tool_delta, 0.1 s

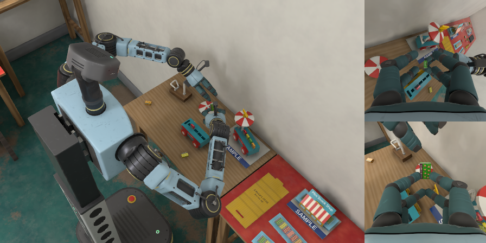R 112 1439 1069, -6 57 82, 100 -1 8, 14, tips 19 -15 130, 19 15 130, -19 6 127, -19 -6 127. L 103 1375 1127, 67 63 -39, 6 -57 -82, 26, tips 19 21 131, 19 -21 131, -19 -21 131, -19 21 131. Base. Camera 1578, -1 81 58, 100 2 0

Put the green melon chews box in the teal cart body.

R500500500500500500486t500512495i500481492m500491495r500509496 L493501523505500503501t500500500i500499500m500500500r500500500 B500500500
